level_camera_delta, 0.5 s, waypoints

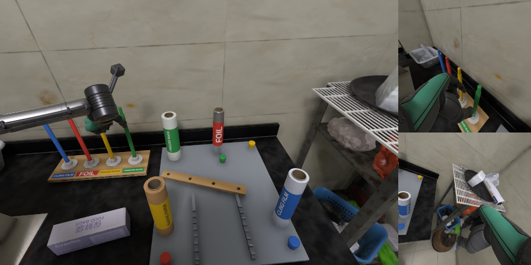R 399 222 154, 0 100 0, 45 0 89, 11, tips 14 28 124, 15 65 125, 7 44 74, -10 41 66, -22 39 60. L -273 344 515, 17 82 55, 96 0 -29, 23, tips 15 -20 124, 16 -73 125, 6 -43 74, -10 -40 66, -22 -39 60. Base. Head 19 32. Camera 1353, -2 60 80, 100 3 0

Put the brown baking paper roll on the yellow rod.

R500500500500500500501t499500500i500500501m500500500r500500499l500500500 L500436500500500500499t500499500i500501500m500500500l500500500 B500500500
